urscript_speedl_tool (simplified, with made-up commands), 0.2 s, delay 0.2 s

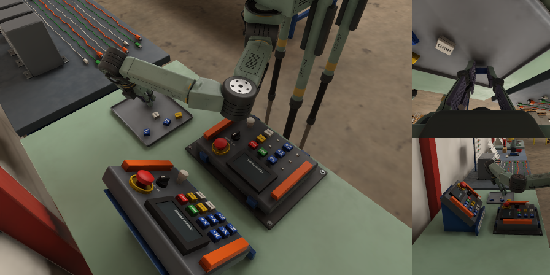R -242 683 750, 14 91 39, -94 0 34, 24. Base. Camera 716, -3 77 63, 100 3 0

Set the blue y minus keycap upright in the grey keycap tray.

speedl(in_tool([0.000, 0.000, 0.000, 0.00, 0.00, 0.00]), a=5)
rq_move(173)
set_base([0.000, 0.000, 0.00])
